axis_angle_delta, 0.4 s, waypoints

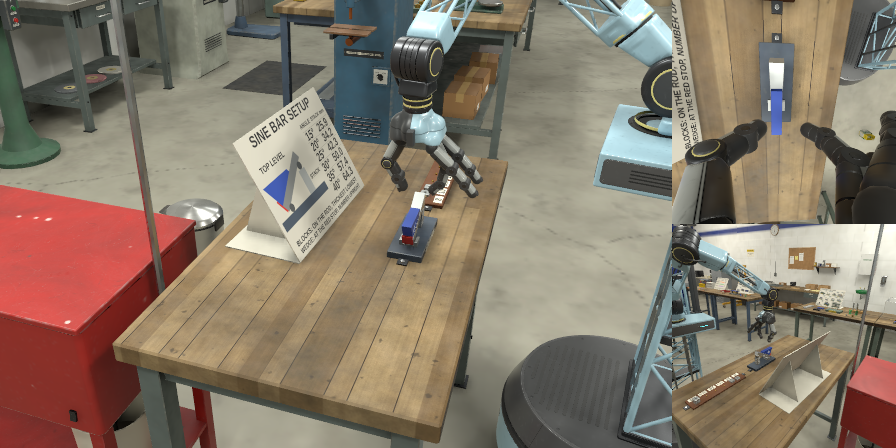R 514 392 171, -5 -8 -100, -99 -12 6, 45, tips 0 -35 176, 30 122 159, 0 33 178, -30 123 159. Camera 106 1590 782, 39 -78 -49, -89 -46 1

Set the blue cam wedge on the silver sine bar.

position: -1.5 -1.2 3.8; rotation: -0.62 0.78 0.11 0.3; gripper: 4.5; thumb: 0.0 0.0 0.0; index: 0.0 0.2 -0.1; ring: 0.0 0.2 -0.1
